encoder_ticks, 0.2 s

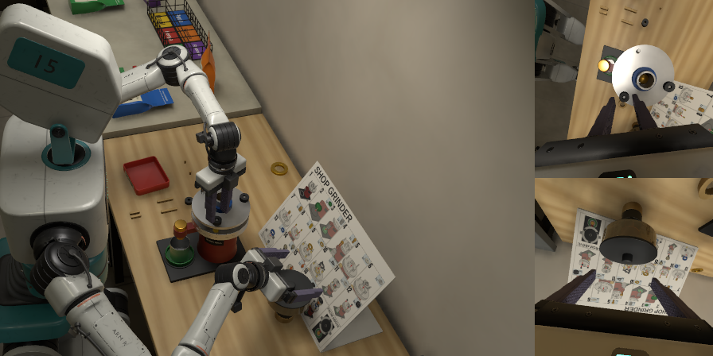R joints 60 55 -70 115 -147 46 -130, 603 -155 174, 78 34 -53, -40 92 1, 128. L joints 108 16 -94 95 -73 90 -156, 416 17 235, 0 0 -100, 82 57 0, 40. Torso joints 311. Base. Camera 171 -1042 1434, 23 68 -70, 97 -21 12
2733,2670,1249,3354,373,2577,564,128,3277,2230,984,3133,1221,3071,271,40,311,0,0,2048

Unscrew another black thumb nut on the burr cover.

2733,2670,1249,3354,373,2577,564,128,3255,2233,974,3144,1198,3056,240,40,311,0,0,2048
